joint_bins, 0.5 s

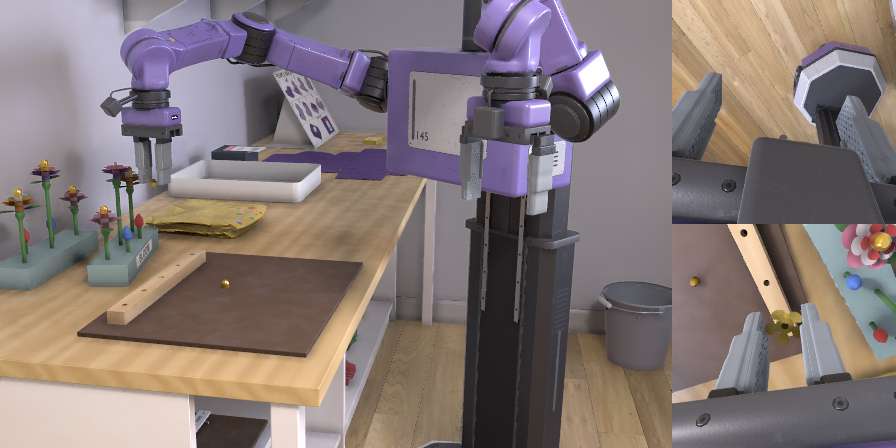R joints 117 37 61 74 82 101 -28, 600 -257 195, 1 0 -100, 45 -89 0, 28. L joints 155 -13 -36 103 49 -78 -20, 455 402 254, 0 0 -100, 0 -100 0, 94. Torso joints 711. Base. Camera 1256 1040 484, -62 -75 -26, -77 64 0

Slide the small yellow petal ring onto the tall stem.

145 147 108 97 123 151 54 72 128 128 128 128 128 128 128 255 128 128 128 128
